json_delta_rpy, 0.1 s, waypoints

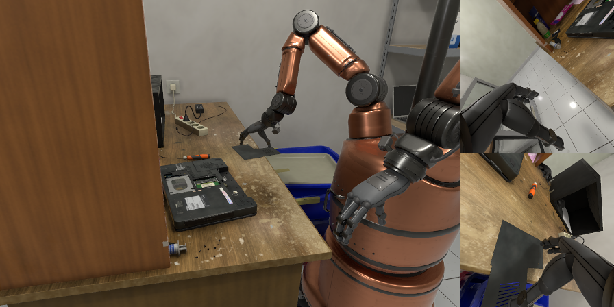R 336 -396 30, -14 -19 -97, 80 -60 0, 81, tips 13 -19 99, 17 98 99, 4 100 100, -10 98 97. L 435 290 146, -1 0 -100, -100 0 1, 81, tips 13 11 103, 18 -85 106, 3 -90 105, -11 -90 102. Camera 803 627 483, -30 -86 -40, -94 33 0

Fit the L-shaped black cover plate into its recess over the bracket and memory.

{"right": {"position": {"x": -2.9, "y": 0.8, "z": -0.8}, "rotation": {"roll": 1.7, "pitch": -1.3, "yaw": 10.2}, "thumb": {"thumb_x": 0.0, "thumb_y": -1.5, "thumb_z": -0.7}, "index": {"index_x": 0.0, "index_y": 0.7, "index_z": -0.3}, "middle": {"middle_x": 0.0, "middle_y": -1.4, "middle_z": 0.5}, "ring": {"ring_x": -0.1, "ring_y": -0.2, "ring_z": 0.1}}, "left": {"position": {"x": 0.5, "y": -0.1, "z": -0.4}, "rotation": {"roll": -0.4, "pitch": 0.1, "yaw": 0.0}, "thumb": {"thumb_x": -0.1, "thumb_y": -0.4, "thumb_z": 0.1}, "index": {"index_x": 0.2, "index_y": -3.7, "index_z": -1.5}, "middle": {"middle_x": 0.0, "middle_y": 0.1, "middle_z": 0.0}}}
